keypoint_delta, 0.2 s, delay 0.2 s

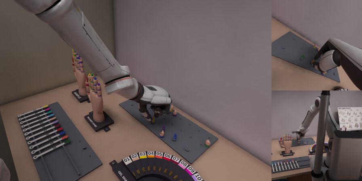R 83 495 578, 13 99 9, 82 -16 55, 2, tips 22 49 177, 22 83 178, 9 62 106, -14 57 94, -31 56 85. Base. Camera 548, 1 54 84, 100 -2 0

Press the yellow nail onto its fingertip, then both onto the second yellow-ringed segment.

R500506500503500503496501498t500506500i501495500m500500500r500500500l501500500 B500500500
